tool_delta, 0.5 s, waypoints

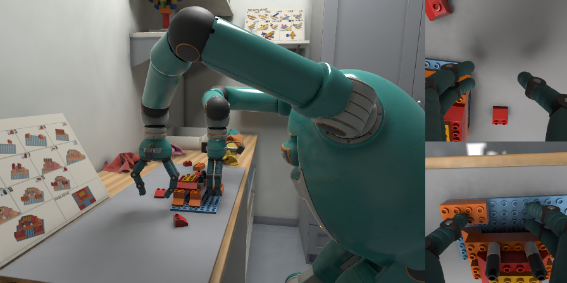R 16 282 901, 0 100 3, -16 3 -99, 72, tips 0 -45 146, 12 44 146, -12 44 146. L -153 270 805, -1 100 -1, -100 -1 7, 53, tips 0 36 146, 12 -34 147, -12 -34 146. Base. Camera 338, 0 16 99, 100 -1 0

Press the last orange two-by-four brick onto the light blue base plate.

R500500493496500500505t500496499i500504500m500504500 L500500499500500500501t500500500i500500500m500500500 B500500500
